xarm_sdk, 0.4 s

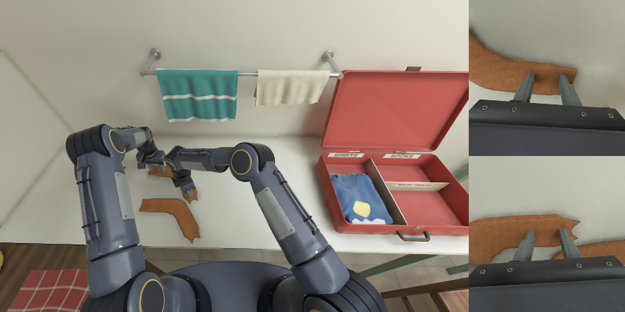R 485 202 23, 1 0 -100, -87 -49 -1, 41. L 595 363 21, 0 0 -100, 9 100 0, 42. Base. Head 0 50. Camera 51 2 777, 64 0 -77, 0 -100 0
right.set_servo_cartesian([484.6, 202.4, 22.8, -179.4, 0.0, -60.4])
right.set_gripper_position(320)
left.set_servo_cartesian([594.9, 363.4, 21.3, -179.9, -0.2, 174.9])
left.set_gripper_position(322)
base.move(0.0, 0.0, 0.0)
head.move(0.0, 50.1)

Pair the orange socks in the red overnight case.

right.set_servo_cartesian([485.2, 202.5, 19.5, -179.5, 0.0, -60.4])
left.set_servo_cartesian([594.9, 363.2, 18.2, -179.9, -0.2, 174.9])
base.move(0.0, 0.2, 0.0)
head.move(-0.2, 50.0)
